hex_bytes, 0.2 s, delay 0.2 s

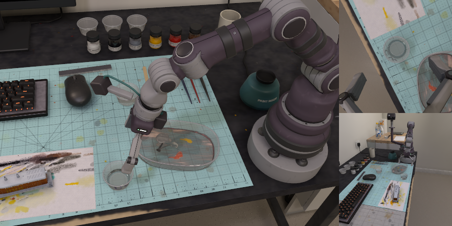R -42 532 397, -31 95 -1, -3 0 100, 92. Camera 653, 5 74 68, 100 -7 0

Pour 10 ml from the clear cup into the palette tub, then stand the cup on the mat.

done
